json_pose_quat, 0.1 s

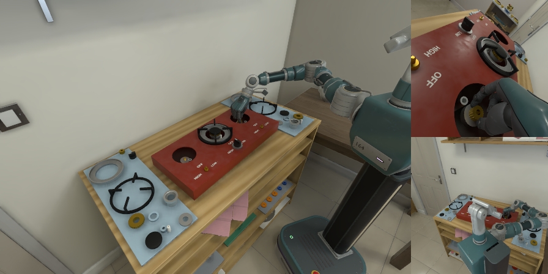R 329 -542 904, 0 1 -100, 90 44 0, 1, tips 2 36 124, 28 59 125, 7 45 69, -10 42 62, -21 41 56. Base. Camera 783 360 1558, -21 -76 -61, -96 29 -4
{"arm": {"position": [0.329, -0.542, 0.904], "rotation": [0.003, -0.528, -0.849, -0.003], "gripper": 0.001, "thumb": [0.002, 0.036, 0.124], "index": [0.028, 0.059, 0.125], "middle": [0.007, 0.045, 0.069], "ring": [-0.010, 0.042, 0.062], "little": [-0.021, 0.041, 0.056]}, "base": [0.000, 0.000, 0.000]}

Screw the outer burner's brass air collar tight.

{"arm": {"gripper": 0.000, "thumb": [0.014, 0.043, 0.122], "index": [0.022, 0.051, 0.122], "ring": [-0.010, 0.042, 0.061], "little": [-0.021, 0.041, 0.055]}}
